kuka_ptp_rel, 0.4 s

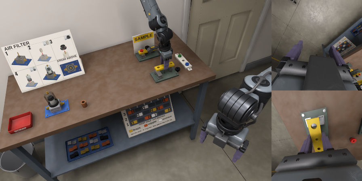R joints -3 66 -85 101 -2 -36 -60, 47 -356 80, 0 0 -100, -51 -86 0, 34. L joints 11 -2 -14 92 1 -103 12, 483 141 282, 0 0 -100, 0 -100 0, 94. Torso joints 785. Base. Camera 839 172 882, -48 -49 -73, -63 77 -10

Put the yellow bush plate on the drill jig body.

R: PTP_REL {A1 -0.15, A2 -0.79, A3 -0.12, A4 -1.56, A5 0.86, A6 1.08, A7 -0.48}
R: GRIP(0.0)
